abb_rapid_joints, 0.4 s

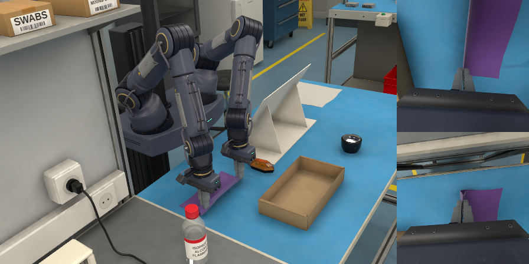R joints -9 50 -34 109 15 21 63, 421 -290 40, 0 0 -100, -100 0 0, 2. L joints -28 70 9 88 -41 41 -22, 422 -89 39, 0 0 -100, -100 0 0, 2. Torso joints 586. Base. Camera 1141 -1104 880, -59 66 -47, 78 63 -8
T_ROB_R: MoveAbsJ [-9.1,50.3,-33.6,109.4,15.1,21.4,63.3], vmax, fine, tool0;
T_ROB_R: g_MoveTo 2.3;
T_ROB_L: MoveAbsJ [-28.1,69.9,9.0,88.0,-40.7,41.3,-22.3], vmax, fine, tool0;
T_ROB_L: g_MoveTo 2.4;
Set_torso [586.4];
Set_base [0.0,0.0,0.0];

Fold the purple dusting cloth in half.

T_ROB_R: MoveAbsJ [-7.1,54.0,-32.0,106.0,15.9,20.8,63.2], vmax, fine, tool0;
T_ROB_R: g_MoveTo 0.6;
T_ROB_L: MoveAbsJ [-27.0,73.1,8.4,84.7,-41.2,40.8,-23.6], vmax, fine, tool0;
T_ROB_L: g_MoveTo 0.8;
Set_base [0.1,0.1,0.0];
